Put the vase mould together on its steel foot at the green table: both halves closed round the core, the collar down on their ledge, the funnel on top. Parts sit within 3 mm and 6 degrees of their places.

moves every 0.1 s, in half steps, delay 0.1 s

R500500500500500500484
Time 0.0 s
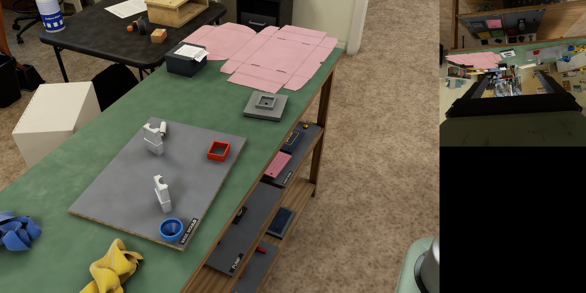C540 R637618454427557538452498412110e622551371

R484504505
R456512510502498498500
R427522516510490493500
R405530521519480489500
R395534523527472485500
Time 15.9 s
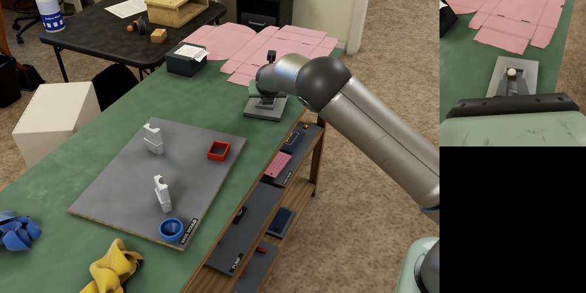C540 R529680525504570571600501493016e541596405

hold
hold
hold
R500496498
R497476490
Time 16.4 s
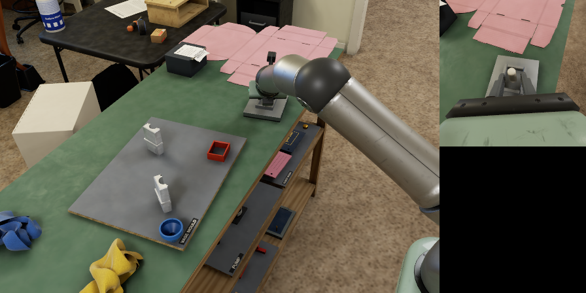C540 R529681525504570571600501493034e541596405

R491456474
R475452449498494498500
R460458430494486494540
R452468420485470489500
R445480415477456485500
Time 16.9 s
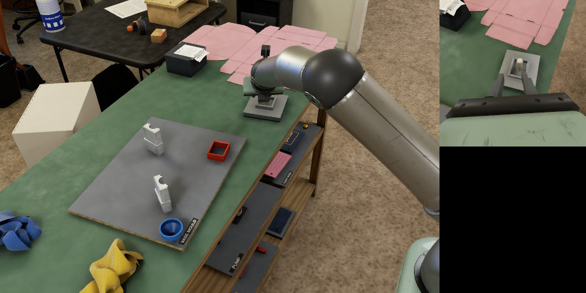C540 R522670512500573569600498502054e542587395

R441488415475448485500
R437492413477444487500
R437492413479442489500
R439492413480440491500
R437492413482440493500
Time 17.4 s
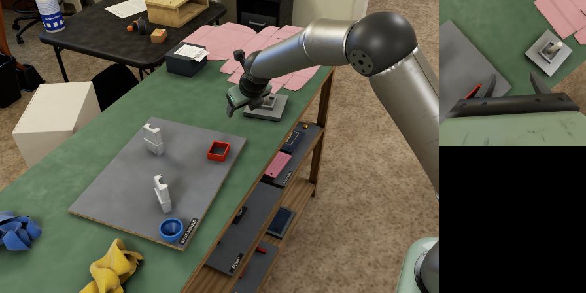C540 R506667488480586547585491552074e558572394

R437492413486440497500
R437492411488438501500
R439490413488438503500
R439490413488438507500
R439490411490438509500
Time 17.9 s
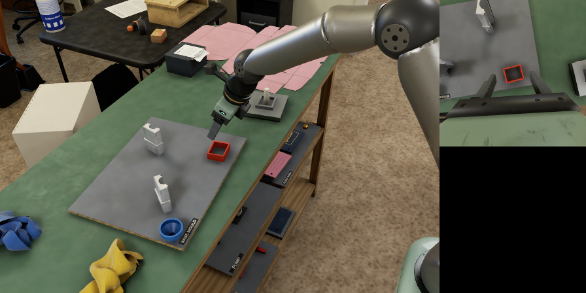C540 R489665463462591519541498591074e569567398

R439488413495438512500
R439488413495440516500
R441490413495440518500e508516530
R439490413497442520500e502520532
R437492413499450520500
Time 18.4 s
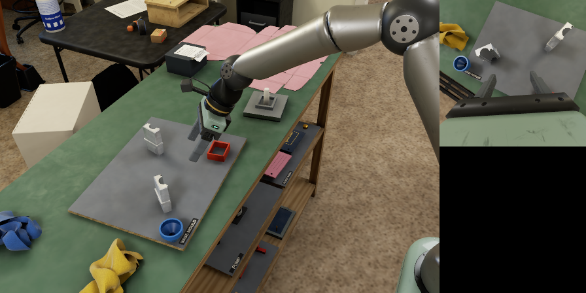C540 R473662439448585489484503599074e574570406

R444494421499462518500
R457502438499478512500
R472508463500492506500
R485508483
R494502494
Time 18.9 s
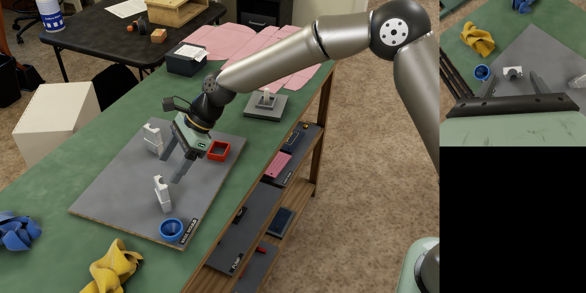C540 R461662422443579476460500592074e571574410

R498500498
hold
hold
hold
R492522496
R484546493
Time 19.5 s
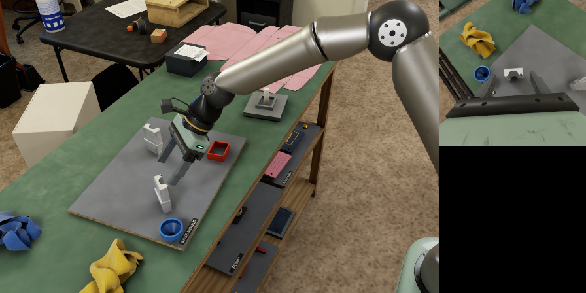C540 R460662422443579476460500592074e570574410

R480558493
R480552493500498500500
R484540493
R490526497500500500486
R496512498
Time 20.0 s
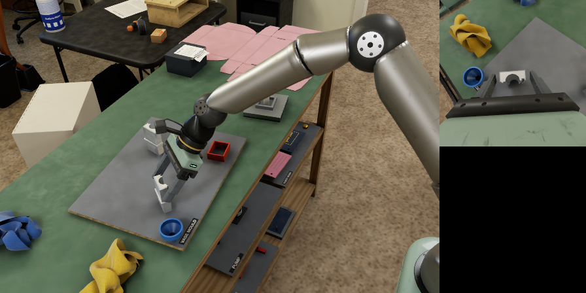C540 R455675420444579475460500591074e563582414

R498506498
hold
hold
R500500500500500500460
R500500500500500500460
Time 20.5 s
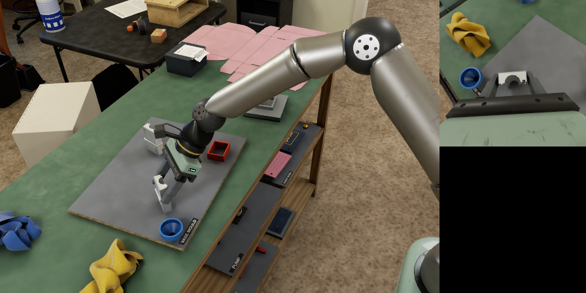C540 R455677419444579475460500592060e562583415

R500500500500500500490
R500500500500500500490
R500500500500500500490
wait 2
R507484510
R515470523
R531464548500504500500
R546470572500508498500
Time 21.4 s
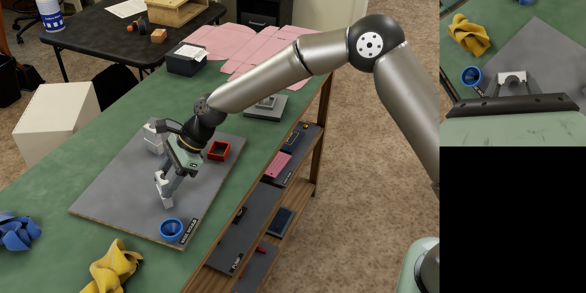C540 R456673422444579475460500592050e564581415

R555474589500514498500
R559480595500518498500
R559486597500520498500
R559488597500522498500
R559488597500524498500
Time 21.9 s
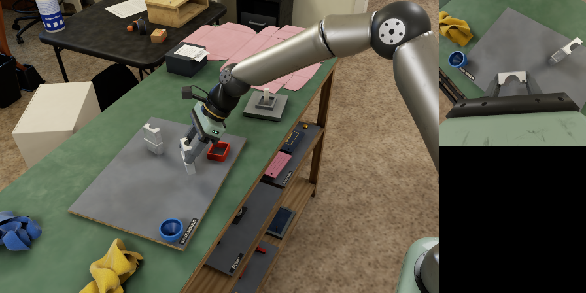C540 R471667446442580483473501596050e575578418

R561488597502522500500
R561488597502522500500
R559486597500522500500
R559486597500522500500
R561488599500522500500
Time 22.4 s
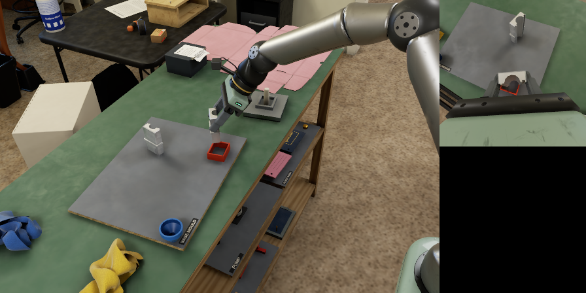C540 R488664473440580496495501600050e584577422

R559488597502522500500
R559488597502522502500
R561486597500522502500
R561488599500522502500
R559492597500522504500
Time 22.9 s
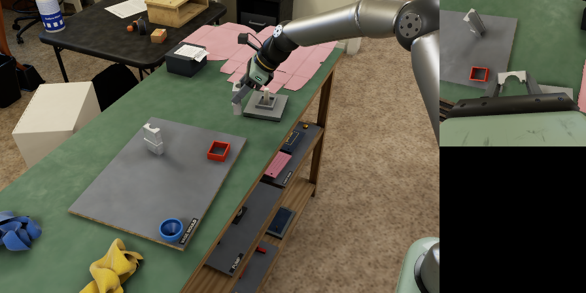C540 R505660500441580509516500599050e590581427

R561498595502522504500
R559514587502516502500
R550528572500508502500
R534536544500504502500
R519536517
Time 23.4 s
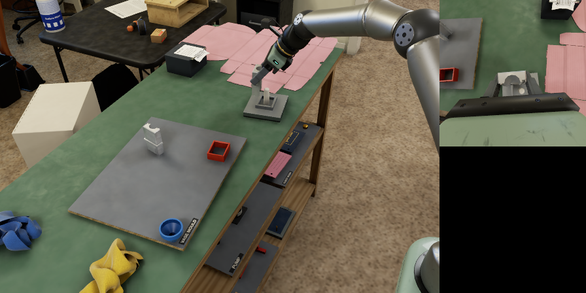C540 R521663525441578519531501595050e594591436

R506522502
R502508502
R500500500
hold
hold
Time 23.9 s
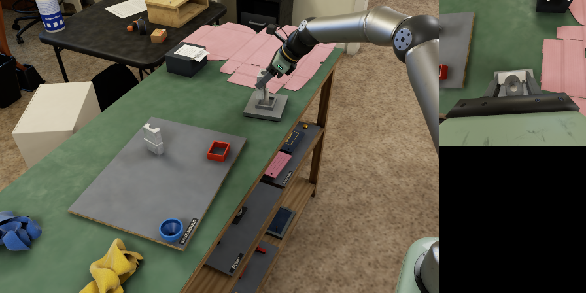C540 R523668527441578519532501595050e595594438

hold
R506510496500500498500
R512520493
R510522495
R504520498
R500520498
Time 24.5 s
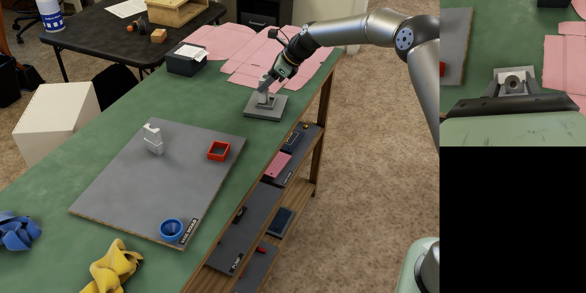C540 R525672526441579519532500595050e596594439

R500520500
hold
R500502500
hold
hold
R500502500500500500516
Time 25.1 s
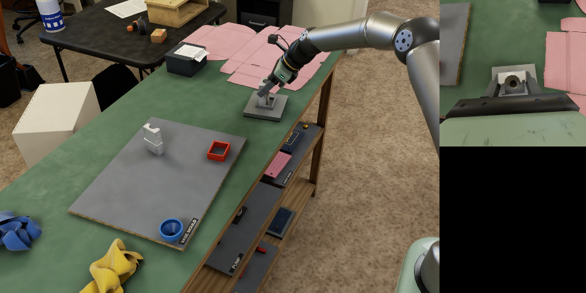C540 R525675526441579520532500595050e597595440

hold
hold
hold
R504488498
R508468496
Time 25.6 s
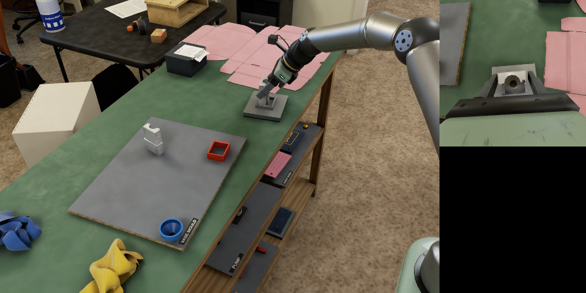C540 R525675526441579519532500595066e597595440

R512446493
R513432489
R495436478500502500478e490458466
R460454464500506498500e472458463
R427474452500510498500e458464462
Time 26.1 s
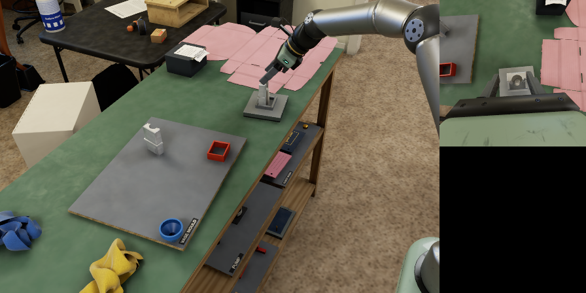C540 R525660522442579521533500594045e597587434

R411490445500512500500
R403500441498514500500
R401502441498514498500
R403502441500514498500
R401500441502514500500
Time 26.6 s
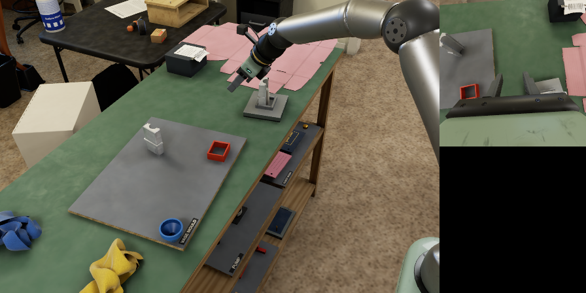C540 R500658506446580527545501589044e583579423

R401500441500514500500
R401502441500514500500
R401502441500514500500
R401502441500514500500
R401502441502514500500
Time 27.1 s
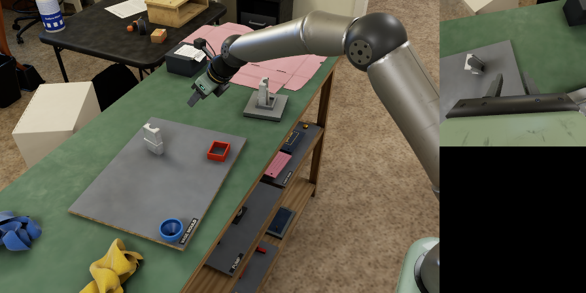C540 R472659490450579534556501583044e563580410

R401500441502514500500
R405502443500512500500
R415506450500508500500
R436508465502506502500
R463512482
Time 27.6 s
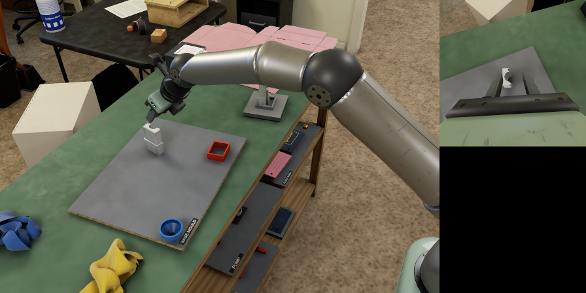C540 R447660475454579539565500576044e543588397

R482512495500500500500
R492508502
hold
hold
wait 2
R492524506
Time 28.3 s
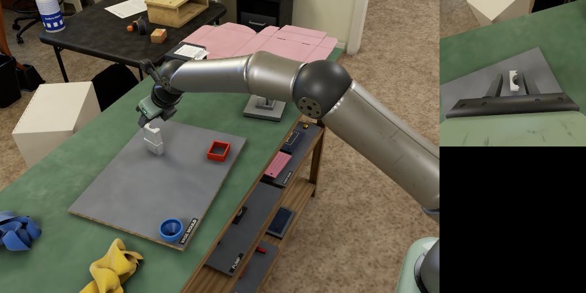C540 R443662474454579540565500576044e539592396

R487546513
R483556515
R485550515
R489540511
R492526506500500502486
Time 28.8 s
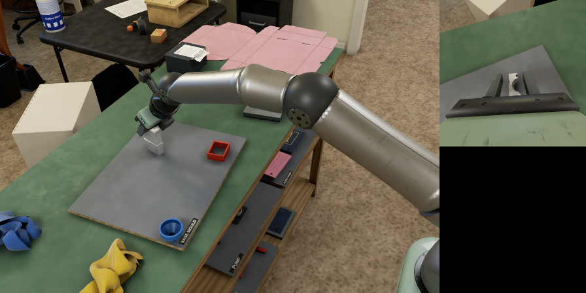C540 R439673477454579540565500576044e535601399

R496510502
R498506502
hold
hold
R498500500500500500470
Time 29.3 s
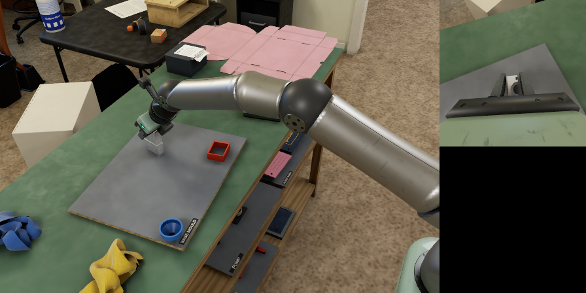C540 R438676478453579540565501576030e534604401

hold
R500500500
hold
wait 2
R508484504
R516472507500496500500
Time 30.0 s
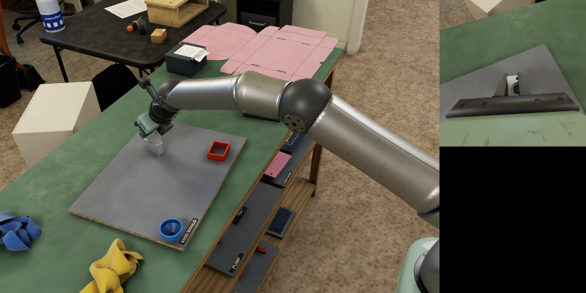C540 R438676478453579540565500576020e534604400

R531472514498478498500
R541484518498462494500
R541490518498456496500
R535494512498456498500
R531500512498462498500
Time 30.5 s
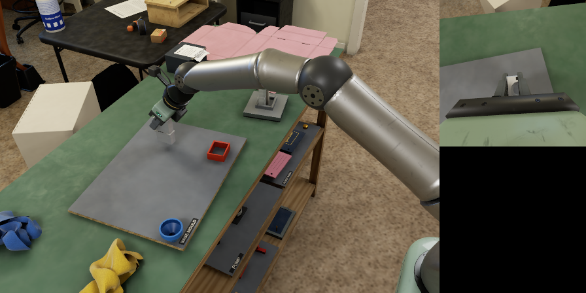C540 R446671481447580527546500589020e545597411

R529502513498464500500
R535506512500456502500
R545508516500448506500
R541510516500458506500
R531518512500472504500
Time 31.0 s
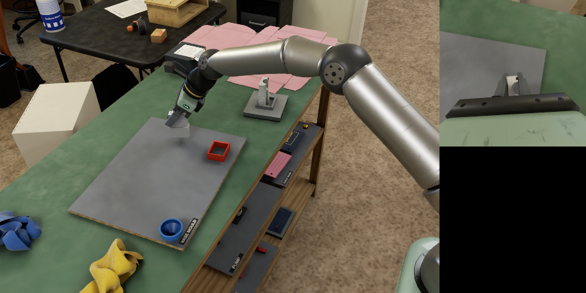C540 R456672485440580503505500600020e558601427

R516520507500486502500
R510518505
hold
hold
hold
